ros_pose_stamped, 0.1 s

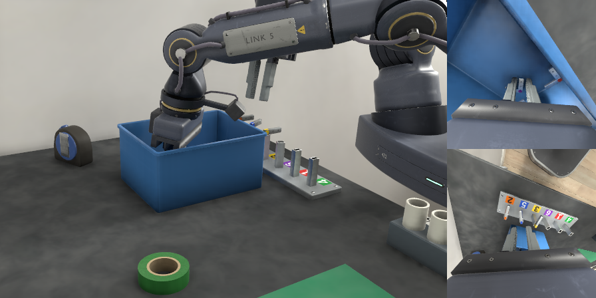R 431 -174 976, 22 15 -97, -56 83 0, 19. L 640 -72 868, 10 -9 -99, 63 78 0, 19. Camera 884 676 1222, -39 -85 -35, -92 40 4
right_pose: {position: {x: 0.4306, y: -0.1737, z: 0.9758}, orientation: {x: -0.288, y: 0.949, z: 0.039, w: 0.126}}
right_gripper: {position: 0.0193}
left_pose: {position: {x: 0.6395, y: -0.0716, z: 0.8684}, orientation: {x: 0.334, y: 0.940, z: -0.025, w: 0.065}}
left_gripper: {position: 0.0190}

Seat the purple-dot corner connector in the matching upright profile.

left_pose: {position: {x: 0.6394, y: -0.0717, z: 0.8683}, orientation: {x: 0.334, y: 0.940, z: -0.025, w: 0.065}}
left_gripper: {position: 0.0000}
